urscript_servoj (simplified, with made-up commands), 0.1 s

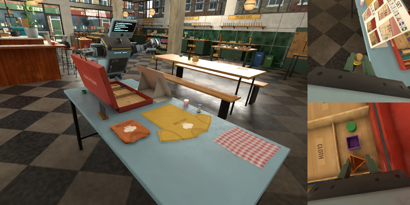R joints 124 60 -114 87 76 -45 34, 635 -428 39, 48 0 -88, 3 -100 2, 43. L joints 151 65 -101 129 -101 65 -131, 515 238 290, 64 -22 -74, -33 -94 0, 25. Torso joints 357. Base. Camera 2024 -978 588, -70 58 -41, 63 78 4
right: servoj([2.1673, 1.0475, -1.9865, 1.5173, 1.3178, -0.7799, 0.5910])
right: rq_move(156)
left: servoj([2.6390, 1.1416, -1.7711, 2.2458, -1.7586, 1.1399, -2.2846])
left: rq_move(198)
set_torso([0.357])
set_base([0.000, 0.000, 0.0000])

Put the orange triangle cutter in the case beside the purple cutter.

right: servoj([2.1626, 1.0483, -1.9865, 1.5141, 1.3175, -0.7752, 0.5886])
right: rq_move(192)
left: rq_move(230)
